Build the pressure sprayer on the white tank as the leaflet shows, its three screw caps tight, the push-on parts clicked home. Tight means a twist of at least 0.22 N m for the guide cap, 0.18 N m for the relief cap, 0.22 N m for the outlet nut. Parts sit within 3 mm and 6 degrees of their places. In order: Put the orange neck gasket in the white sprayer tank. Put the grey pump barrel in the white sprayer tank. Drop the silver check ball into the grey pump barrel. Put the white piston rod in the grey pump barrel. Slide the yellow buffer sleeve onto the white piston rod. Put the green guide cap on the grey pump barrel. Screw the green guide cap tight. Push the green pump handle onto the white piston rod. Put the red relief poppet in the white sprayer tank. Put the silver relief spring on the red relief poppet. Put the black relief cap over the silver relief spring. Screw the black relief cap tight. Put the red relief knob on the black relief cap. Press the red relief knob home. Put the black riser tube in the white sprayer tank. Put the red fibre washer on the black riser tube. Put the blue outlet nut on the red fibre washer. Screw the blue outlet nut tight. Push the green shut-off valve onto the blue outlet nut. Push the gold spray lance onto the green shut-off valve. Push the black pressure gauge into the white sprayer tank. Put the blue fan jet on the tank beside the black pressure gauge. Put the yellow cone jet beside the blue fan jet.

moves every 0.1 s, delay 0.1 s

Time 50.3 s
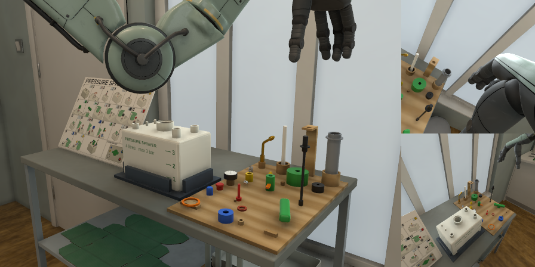C514 R554507433500600500572500569115t519487648i527625649m505626650r484626645e474507392

hold
R500497500
R500490500e500491500
R500482500e500482500
R500477500e501478500
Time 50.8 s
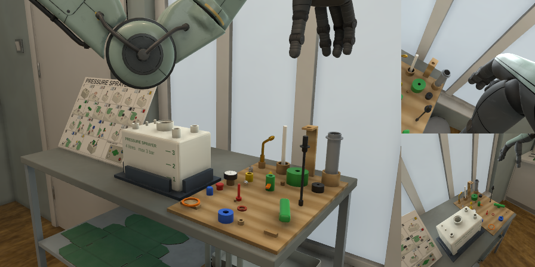C514 R554502433500600500572500569115t519487648i527625649m505626650r484626645e475503392

R499476500e502478501
R499478500e501479500
R500480500e500480500
R500483500e499482500
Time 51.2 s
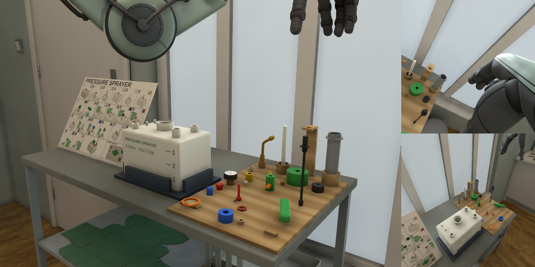C514 R554492433500600500572500569115t519487648i527625649m505626650r484626645e475494392

R500490500e497486499
hold
hold
hold
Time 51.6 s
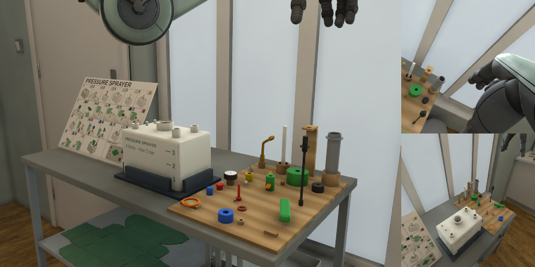C514 R554490433500600500572500569115t519487648i527625649m505626650r484626645e474490392

hold
hold
hold
Ri501500500r500490501
Ri502500500m502500500r500456495
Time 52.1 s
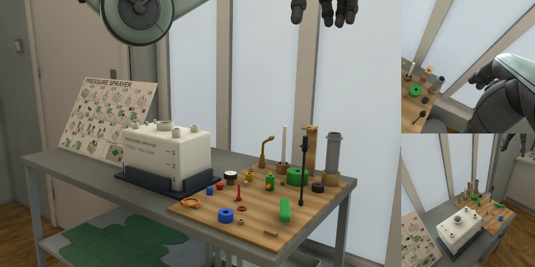C514 R554490433500600500572500569115t519487648i527625649m505626650r484626645e474490392

Ri503500500r502427464
Rm503500500r503439441
Rr503471448
Rm501500500r501496471
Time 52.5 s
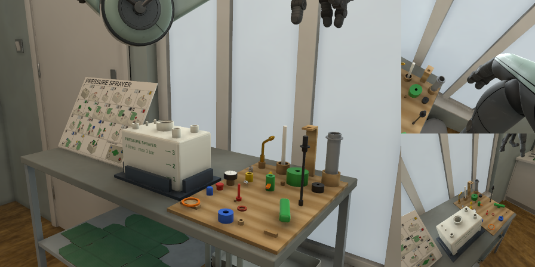C514 R554490433500600500572500569115t519487647i530625649m508626650r486549599e474490392

hold
Rr500500495
R494501503500499500500t500503501i500494501m500497500
R484502506500497500500t500507501i500491501m500493500
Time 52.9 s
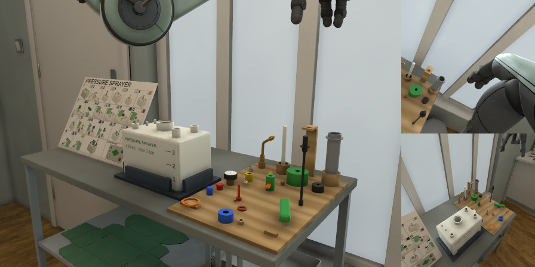C514 R554490433500600500572500569115t519487647i530625649m508626650r487548581e474490392

R471505512500494500500t500510501i500489500m500490500
R459508517500492500500t500510500i500490500m500489500
R450510521500490500500t500510500i500490500m500489500
R444511523500489501500t500510500i500490500m500490500
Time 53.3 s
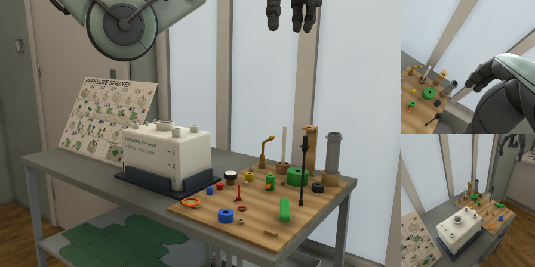C514 R539492439501600500565499576094t520499649i530610650m508613650r487548580e468496393

R442511524500488501500t500511500i500489500m500490500
R442511524500488501500t500511500i500489500m500489500
R442511523500488501500t500511500i500495500m500489500
R442511524500488501500t500508500i500496500m500495500
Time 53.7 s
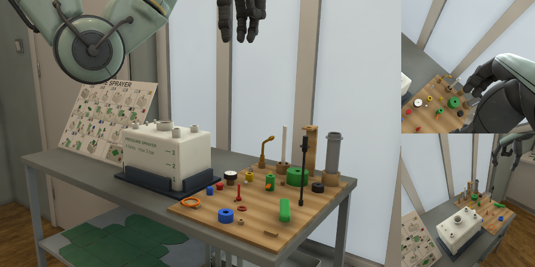C514 R514497449501600500551499586067t520512649i530597650m508600650r487548580e454504396

R441512524500488501500t500503500i500497500m500495500
R441512524500488501500t500502500
R442511524500488501500t501511499i500494499m500493499r500500498
R442511524500488501500t499500500i501499500m500499500r500500499
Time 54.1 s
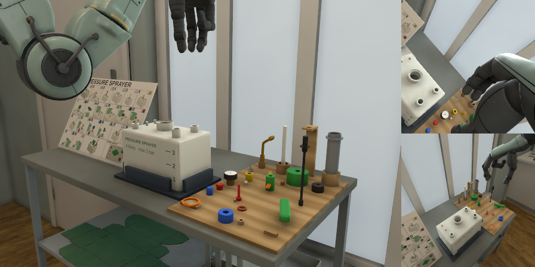C514 R488502460501600500534500594056t520518649i530593650m508593650r487548580e439510397

R442511524500488501500t500499500m500501500
R442512524500488501500r500500501
R442512524500488501500i500501500
R442511524501488501500
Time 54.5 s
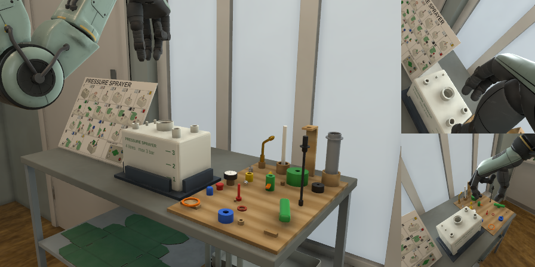C514 R463507470501600499517500599054t520520649i531592650m508593650r487548580e427514397

R441511524501488501500
R441512524500488502500
R444511524500488501500
R447511523501489501500
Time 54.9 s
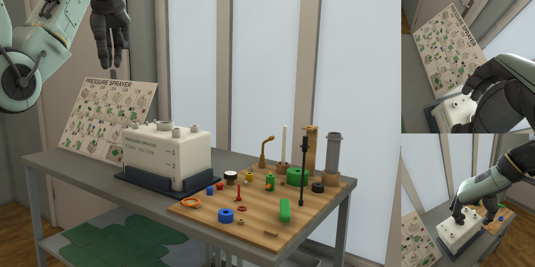C514 R437512480501600499499501600055t520519649i531593650m508593650r487548580e417516396

R455509519501491501500
R466506514501493501500
R480504509501495501500
R492502504
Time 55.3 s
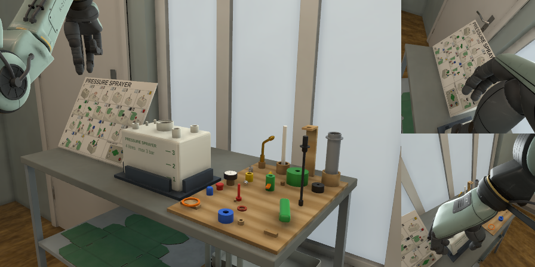C514 R419516488501600500486500599055t520519649i531593650m508593650r487548580e412516397

hold
hold
hold
B502500496
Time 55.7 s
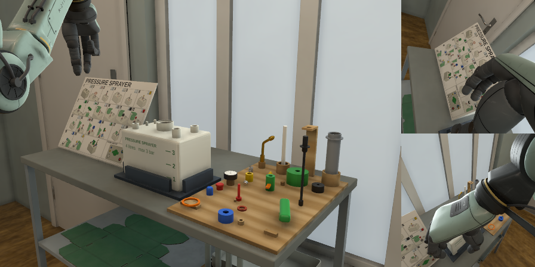C514 R418516488500600500485500599055t520519649i531593650m508593650r487548580e411516397

B504500489
B507500480
B510500472
B513500465
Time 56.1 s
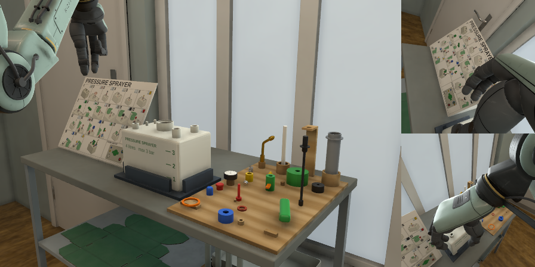C514 R425516488501600500489500599055t520519649i531593650m508593650r487548580e414516398

R502500500 B515499459
B518499453
B520499448
B521499443
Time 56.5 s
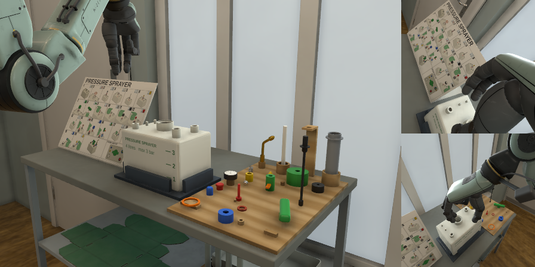C514 R448516487500600500503500600055t520519649i531593650m508593650r487548580e423516399

B522499439
B524499437
B525498435
B525498433
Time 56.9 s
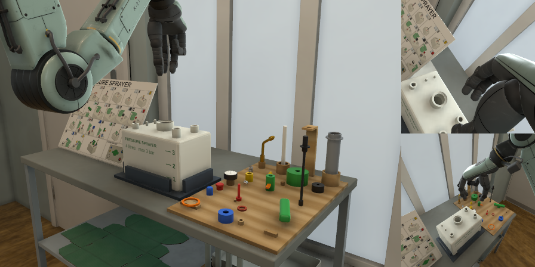C514 R483516479500600500524500597055t520519649i531593650m508593650r487548580e442516398

B524498435
R500500499500501500500 B524498437
B523498439
R500499500500500500500 B522499442
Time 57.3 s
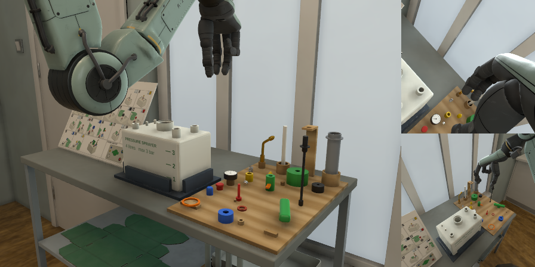C514 R510516467500600500542500591055t520519649i531593650m508593650r487548580e453516395

B521499446
B519499449
R499500500 B517499454
B514499461
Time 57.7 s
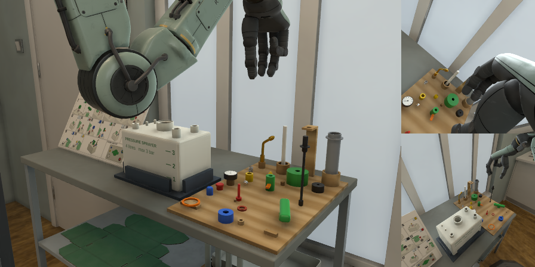C514 R533516451500600500556500583055t520519649i531593650m508593650r487548580e466516389

B511499469
B509499476
B506499483
R499500501 B503499491
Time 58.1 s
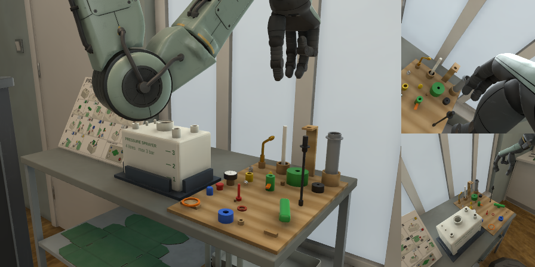C514 R544516441500600500563500578055t520519649i531593650m508593650r487548580e472516385

R499500501
hold
hold
hold
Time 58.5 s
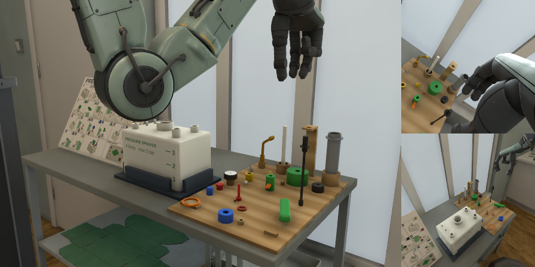C514 R545516440500600500564500577055t520519649i531593650m508593650r487548580e473516384

hold
R493510501 B500500500
R485521502500501500500
R476532503500502500500
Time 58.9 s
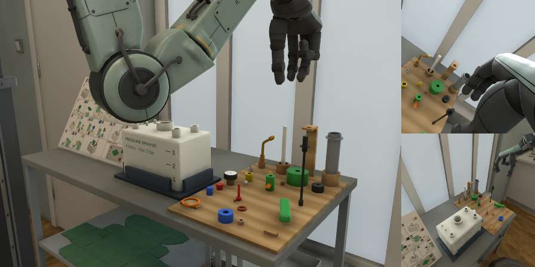C514 R543519441500600500564500577055t520519649i531593650m508593650r487548580e471517384

R469540504500502500500
R466545504500502500500
R466547504501502500500
R466547504501502500500
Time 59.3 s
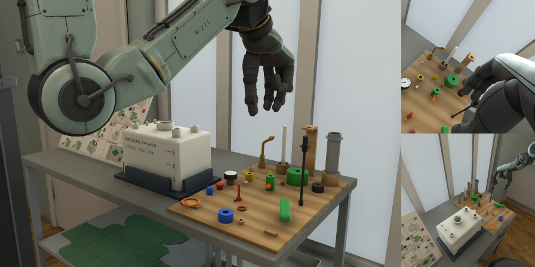C514 R530537443500600500566501575055t520519649i531593650m508593650r487548580e454519375

R465547504500502500500
R465548505500503500500
R465548505
R466547504501502500500
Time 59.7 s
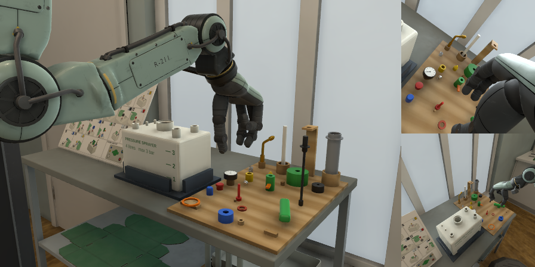C514 R514558445500600499569501572055t520519649i531593650m508593650r487548580e439518361

R466547504501502500500
R466546505501502500500
R468543505501502500500
R475535504500502500500
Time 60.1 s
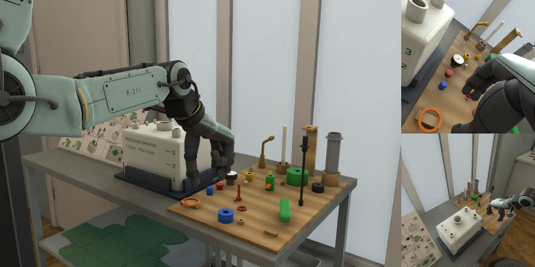C514 R499579447500600500571500570055t520519649i531593650m508593650r487548580e436515350

R482525502
R491512501
R497504500
hold
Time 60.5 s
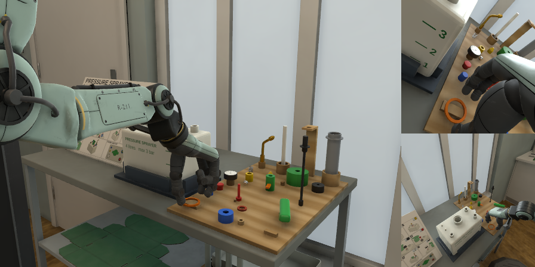C514 R493588447500600500572500569055t520519649i531593650m508593650r487548580e439515346

hold
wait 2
R498504503
R497509506
R498510504
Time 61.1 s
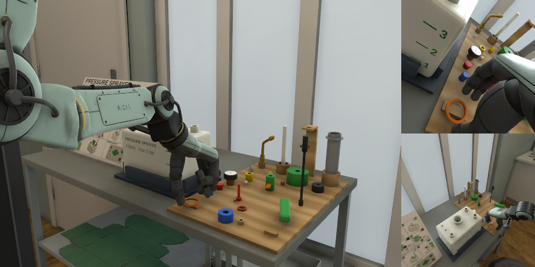C514 R493589448500600500572500569055t520519649i531593650m508593650r487548580e440515346

R499509501
R500505500501501500500
hold
R500500499500500500500
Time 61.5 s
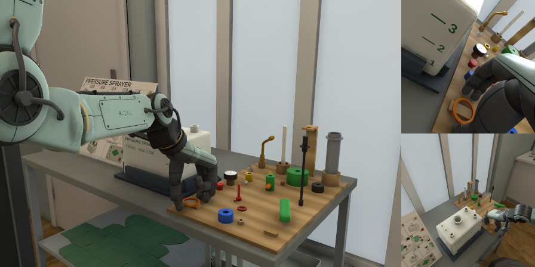C514 R492592449500600500573500569055t520519649i531593650m508593650r487548580e441515348

hold
hold
hold
hold
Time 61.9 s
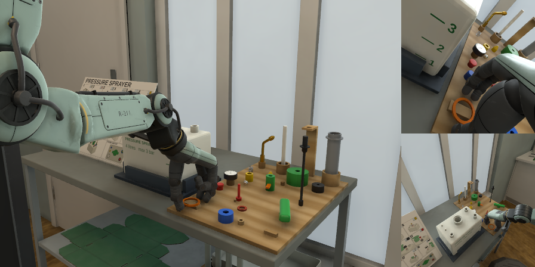C514 R492592449500600500573500569055t520519649i531593650m508593650r487548580e441515347

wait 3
Rt500503500i500497500m500497500
R500499500t500505500i500495500m500495500
Rt500505500i500495500
Rt500504500i500495500m500495500
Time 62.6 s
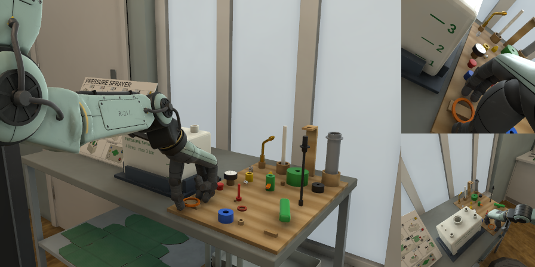C514 R492592449500600500573500569048t520523649i531589650m508590650r487548580e441515347

Rt500504500i500495500m500495500
Rt500504500i500495500m500495500
Rt500504500i500498500m500495500
Rt500499500i499500500m500495500
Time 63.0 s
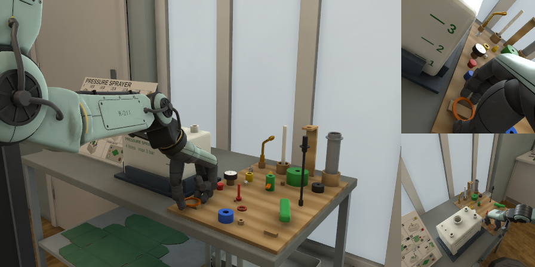C514 R492592449500600500573500569039t520526649i531584650m508584650r487548580e441515347

R500499500t500503499i499498499m500499499
R500491500t500508499i499495499m500499499r500500497
R499482501t500507499i500497500m500501500r500500496
R499471503500499500500t500505499m500499500
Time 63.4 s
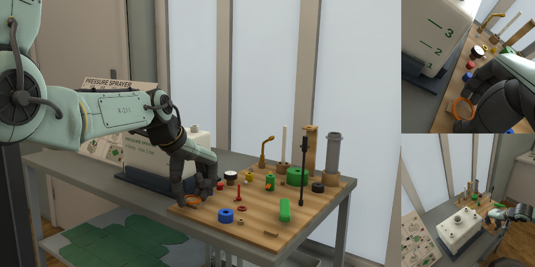C514 R492589449500600500573500569038t519526649i530584650m508583650r487548578e440515347

R498461505r500500496
R498453506500499500500i500496499
R497448508500498500500t501505499m500497499r500501497
R496447512499497501500t501507499i499495499m500496499r500501497
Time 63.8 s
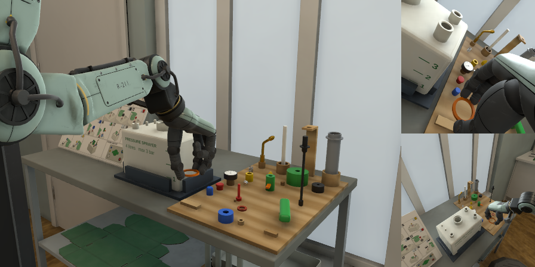C514 R491571451500600501572499570039t519526648i531584650m508584650r487548574e441515346

R495448516499495501500m500497499
R492453524500490500500r500501498
R488461533500485500500r500501498
R485474543500481500500
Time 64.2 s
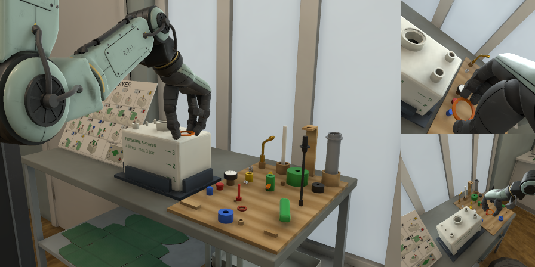C514 R488549460500600501563499578038t519526648i530583650m508583650r487550571e444517353

R483487550500478501500
R482496552500478501500
R482502552500479500500
R482507551500481500500
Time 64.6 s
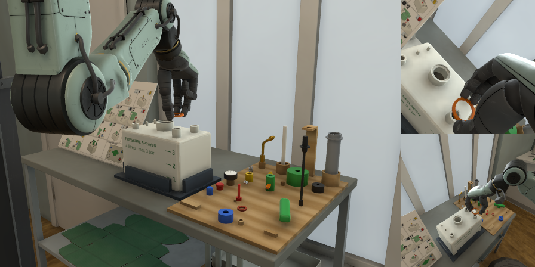C514 R480544481500600500535500594038t519526648i530583650m508583650r487550569e451519372

R483509548501483501500
R486509538501488501500
R491508527501493501500
R495505514
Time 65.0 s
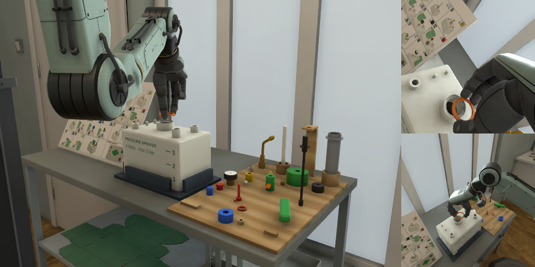C514 R474548500500600499514501599038t519526648i530583650m508583650r487550569e455518389

R498502504501499500500
hold
hold
hold
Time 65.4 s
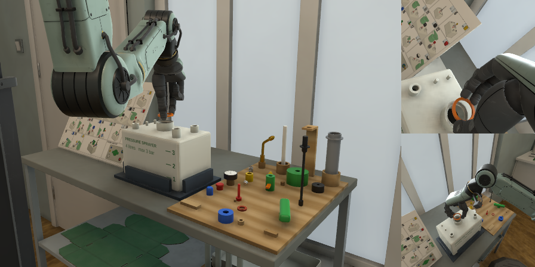C514 R473549502500600500512500599038t519526648i530583650m508583650r487550569e456517392

R500503499502500500500
R499506497503500499500
R499507497502500498500
R499505498501500499500
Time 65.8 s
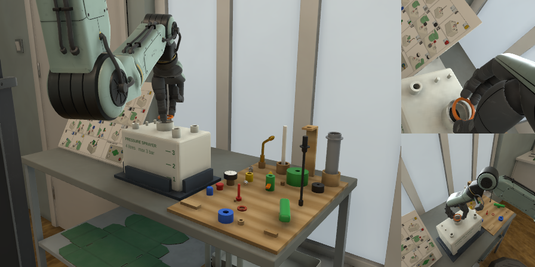C514 R472551501501600503512497599038t519526648i530583650m508583650r487550569e455518389

hold
Rt502507499r500501500
hold
R500500500
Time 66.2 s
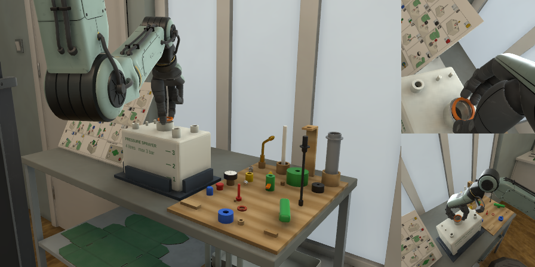C514 R472551501501600503512497599038t520526648i530583650m508583650r487551569e455518388

Rt501506499i500497499
R500500500t500502500i500499500m500499500
Rt499500500i500501500m500501500
Rt500499500
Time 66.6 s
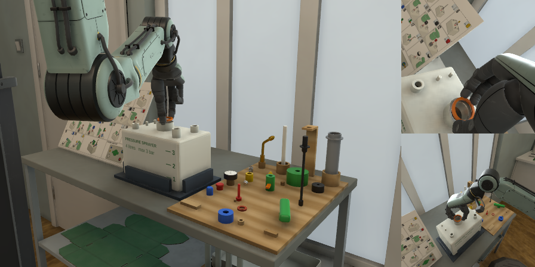C514 R472551501501600503512497599039t520525649i531584650m508583650r487551569e455518388

Rt500499500i500501500m500501500
Rt500499500i500501500m500501500
Rt500497500i500503500m500503500
Rt500494500i500507500m500508500r500499503
Rt500495500r500498506
